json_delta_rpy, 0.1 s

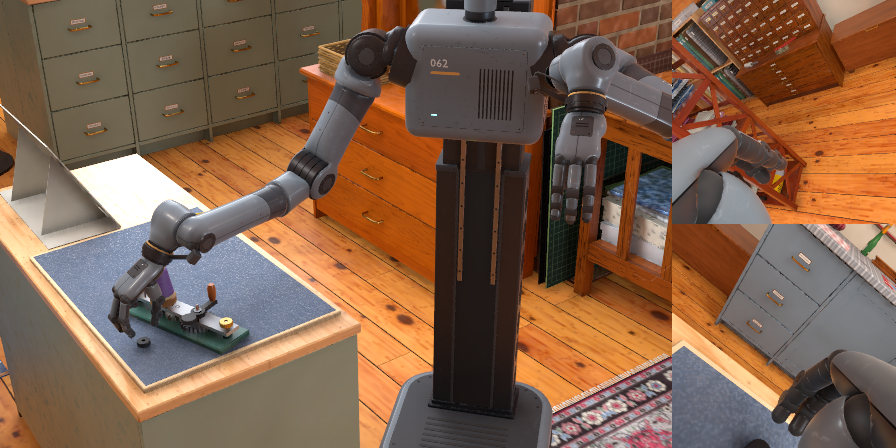R 549 -593 63, -1 0 -100, 77 -64 -1, 37, tips 17 20 124, 26 73 125, 6 73 125, -13 41 66. L 557 214 431, 0 1 -100, -100 1 0, 96, tips 17 13 122, 29 -106 123, 6 -107 125, -18 -107 121. Base. Camera 1976 252 1094, -85 -26 -45, -27 96 -3

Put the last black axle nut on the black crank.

{"right": {"position": {"x": -0.2, "y": 0.2, "z": -1.5}}}
